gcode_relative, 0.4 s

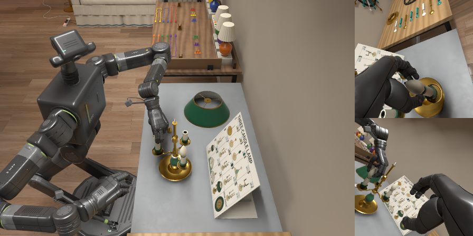R 332 -374 340, 35 54 -76, 41 64 65, 49, tips 15 15 124, 24 79 125, 6 78 125, -10 40 66, -22 39 60. L 370 -25 237, 0 1 -100, -56 83 1, 32, tips 15 -24 124, 24 -71 126, 6 -71 126, -10 -43 57, -22 -41 51. Base. Camera 612 -890 1197, -12 72 -69, 99 16 0

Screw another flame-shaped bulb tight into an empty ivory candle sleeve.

T2 G91 G1 X0.8 Y-0.5 Z-0.3 A0.0 B-0.1 C43.6 S33.8
T2 M100 (thumb) 0.0 1.1 -0.2
T2 M100 (middle) 0.0 1.1 -1.0
T2 M100 (ring) 0.2 3.6 6.1
T2 M100 (little) 0.2 1.0 3.3
